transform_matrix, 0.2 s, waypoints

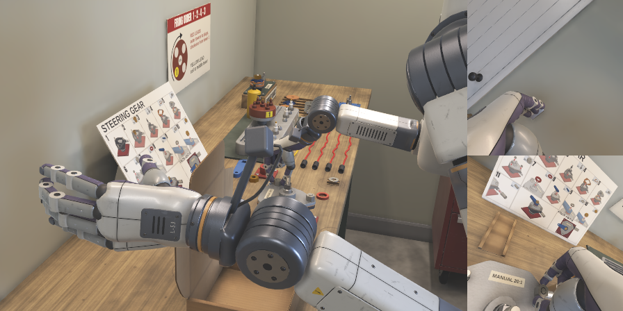R 531 -289 108, -1 0 -100, 100 -7 0, 8, tips 16 31 124, 16 64 126, 6 45 63, -10 42 56, -22 42 51. L 400 467 458, 91 -40 3, -40 -91 -9, 96, tips 15 12 123, 21 -106 124, 4 -106 125, -13 -107 122, -28 -104 102. Base. Camera -20 886 725, 46 -79 -39, -86 -51 2
right matrix: 0.071 0.997 -0.005 0.531 0.998 -0.071 -0.003 -0.289 -0.003 -0.005 -1.000 0.108; gripper: 0.008; thumb: 0.016 0.031 0.124; index: 0.016 0.064 0.126; middle: 0.006 0.045 0.063; ring: -0.010 0.042 0.056; little: -0.022 0.042 0.051
left matrix: -0.063 -0.400 0.915 0.400 -0.070 -0.912 -0.403 0.467 0.996 -0.089 0.029 0.458; gripper: 0.096; thumb: 0.015 0.012 0.123; index: 0.021 -0.106 0.124; middle: 0.004 -0.106 0.125; ring: -0.013 -0.107 0.122; little: -0.028 -0.104 0.102
base: 0.000 0.000 0.000

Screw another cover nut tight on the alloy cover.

right matrix: -0.390 0.921 -0.003 0.531 0.921 0.390 -0.005 -0.289 -0.003 -0.005 -1.000 0.108; gripper: 0.016; thumb: 0.015 0.025 0.124; index: 0.015 0.068 0.125; middle: 0.006 0.046 0.066; ring: -0.009 0.040 0.059; little: -0.022 0.042 0.053
left matrix: -0.062 -0.399 0.915 0.400 -0.070 -0.912 -0.403 0.467 0.996 -0.089 0.029 0.458
